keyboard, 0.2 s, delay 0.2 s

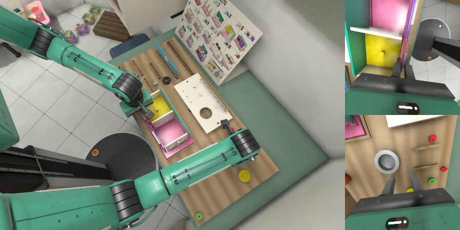R 178 747 108, 0 100 0, 86 0 52, 41. L -165 704 276, 1 100 -3, -85 -1 -52, 10. Base. Camera 1620, -5 93 35, 100 6 0

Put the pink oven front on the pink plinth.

L> d1 s1 i1 x10
